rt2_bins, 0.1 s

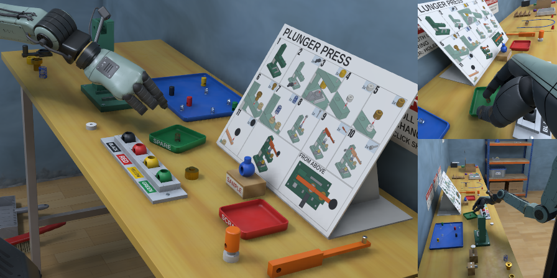R 266 -580 87, 69 -17 -71, -23 -97 0, 8, tips 20 37 148, 21 75 150, 8 53 90, -14 48 80. Camera -740 -1565 623, 71 58 -40, 65 -75 6

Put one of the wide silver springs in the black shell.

0 142 136 125 130 140 134 237 128 128 128 128 128 128 128 128 128 128 128 128
